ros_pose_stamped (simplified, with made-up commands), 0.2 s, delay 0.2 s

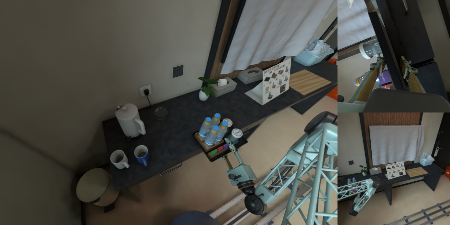R 590 102 8, 79 62 -1, -30 36 -88, 53. Base. Camera 49 246 820, 58 30 -76, 46 -89 0
pose: {position: {x: 0.5897, y: 0.1024, z: 0.0082}, orientation: {x: -0.546, y: 0.457, z: -0.144, w: 0.687}}
gripper: {position: 0.0532}
base: {forward: 0.0000, left: 0.0000, turn_left: 0.000}

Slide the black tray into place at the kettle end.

pose: {position: {x: 0.5519, y: 0.0729, z: 0.0084}, orientation: {x: -0.546, y: 0.459, z: -0.142, w: 0.687}}
gripper: {position: 0.0534}
base: {forward: 0.0002, left: -0.0001, turn_left: 0.000}
